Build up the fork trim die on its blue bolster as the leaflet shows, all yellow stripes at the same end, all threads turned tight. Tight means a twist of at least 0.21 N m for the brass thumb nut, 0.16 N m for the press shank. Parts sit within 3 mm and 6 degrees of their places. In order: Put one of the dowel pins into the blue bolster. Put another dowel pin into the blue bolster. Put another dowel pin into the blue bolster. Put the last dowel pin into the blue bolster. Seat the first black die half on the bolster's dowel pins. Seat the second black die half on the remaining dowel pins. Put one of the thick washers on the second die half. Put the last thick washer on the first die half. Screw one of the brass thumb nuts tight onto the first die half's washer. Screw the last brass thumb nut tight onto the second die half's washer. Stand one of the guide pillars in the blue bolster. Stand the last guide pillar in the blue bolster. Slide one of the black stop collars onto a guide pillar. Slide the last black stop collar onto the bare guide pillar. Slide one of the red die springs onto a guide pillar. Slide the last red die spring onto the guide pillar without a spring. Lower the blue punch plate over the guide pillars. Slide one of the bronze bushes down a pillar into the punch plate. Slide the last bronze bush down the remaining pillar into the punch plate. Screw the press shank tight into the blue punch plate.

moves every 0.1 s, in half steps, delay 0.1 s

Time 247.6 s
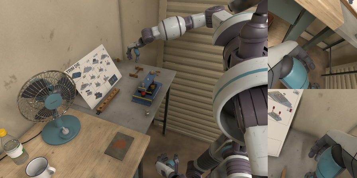C539 R490679572497600501434497575042t521526653i534589655m509590654e619596543 L541731383546540579584453475040t521473653i530412655m506412654e578661232

R435536589504532498500
R437538589504532498500
R435538589504530500500
R437536589504530500500
R437534587504532500500e380536474
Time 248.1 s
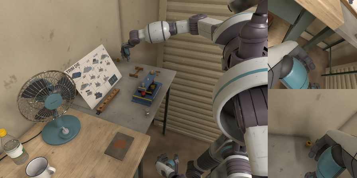C539 R474689595498600502457497590042t521526653i534589655m509590654e592607541 L541731383546540579584453475040t521473653i530412655m506412654e578661232

R438530585504532498500
R443524578504528498500
R452520565504522500500
R469514545506516501500
R483506528506510501500
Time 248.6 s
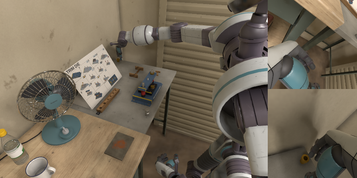C539 R460695614500600502480498598042t521526653i534589655m509590654e563614530 L541731383546540579584453475040t521473653i530412655m506412654e578661232

R492502515
hold
hold
hold
R492506501t500503500i500498500m500497500
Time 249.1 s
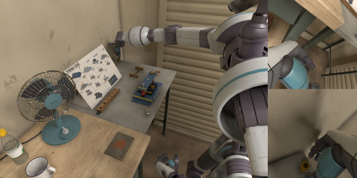C539 R459696617500600504483496598042t521526653i534589655m509590654e559614529 L541731383546540579584453475040t521473653i530412655m506412654e578661232

R486512502t501506500m500499500
R486522500t500502500
R490528501t500502500i500499500m500499500
R494526501t500499500
R500520502
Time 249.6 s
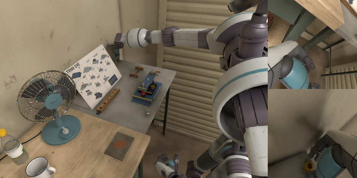C539 R456700617500600504483496598037t522530653i534587655m509588654e552617524 L541731383546540579584453475040t521473653i530412655m506412654e578661232

hold
R502504500
hold
hold
Rt500502500i500498500m500499500
Rt500505500i500495500m500496500
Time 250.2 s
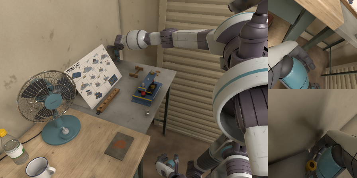C539 R456702617500600505483495598037t521530653i534587655m509587654e552618524 L541731383546540579584453475040t521473653i530412655m506412654e578661232

Ri500495500
Rt500505500i500495500m500496500
Rt500504500i500495500m500496500
Rt500504500i500495500m500496500
Rt500504500i500497500m500496500
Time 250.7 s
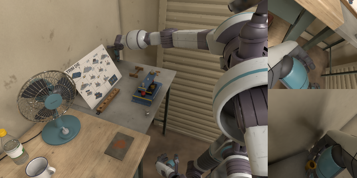C539 R456702617500600505483495598023t522536653i534579655m509581654e552618524 L541731383546540579584453475040t521473653i530412655m506412654e578661232

Rt500499500i500500499m500496501
Rt500503499i500497499m500499500
Rt501511497i499493498m500497498
Rt501515496i499492498m500496497
hold
R500498500m500495498
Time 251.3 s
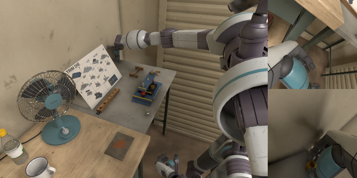C539 R456702617500600505483495598019t521538653i534577654m509579654e552618524 L541731383546540579584453475040t521473653i530412655m506412654e578661232

R500488496
R503476488500498500500
R512464469500490500500
R522462448500482500500e597472552
R532458429498476500500t502514496i498492498m500494498e612466555
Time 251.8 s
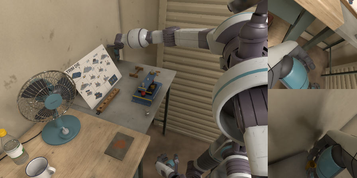C539 R457697613500600505479495598019t521538653i534577654m509579654e565614531 L541731383546540579584453475040t521473653i530412655m506412654e578660232

R536456412498470500500t502516496i498491498m500493498e617464548
R540460400496468498500t502518495i498490497m500492497e614468539
R538458398496466500500e605466532
R540464398496466500500e596468525
R540464398496466500500e588466518
